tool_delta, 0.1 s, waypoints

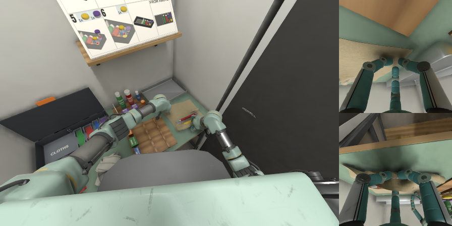R 167 711 402, -20 89 40, -97 -23 1, 18, tips 0 -17 143, 14 5 142, -17 9 143. L -20 713 536, 13 87 47, -99 11 7, 14, tips 0 15 146, 13 -8 147, -13 -7 147. Base. Head -5 55. Camera 1532, 0 82 57, 100 0 0

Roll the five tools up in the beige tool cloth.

R498501503500500500482t500506499i491497497m511494496 L502503503500502500505t500500499i509501503m499500500 B501500500 E496499
